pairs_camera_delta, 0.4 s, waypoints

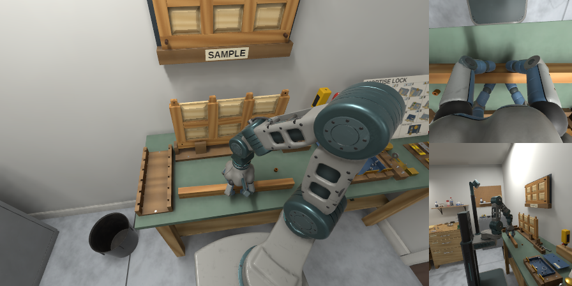R 89 173 742, 0 66 75, -77 -48 42, 35, tips 0 -27 157, 28 0 156, 0 27 157, -27 0 157. Base. Head -9 49. Camera 655, 0 -66 -75

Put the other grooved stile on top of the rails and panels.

position x=+0 y=-24 z=-27 grip=-15 thumb thumb_x=+0 thumb_y=+24 thumb_z=-12 index index_x=-33 index_y=+0 index_z=-19 middle middle_x=+0 middle_y=-34 middle_z=-21 ring ring_x=+35 ring_y=+0 ring_z=-21 | base forward=+0 left=+0 turn_left=+0.0
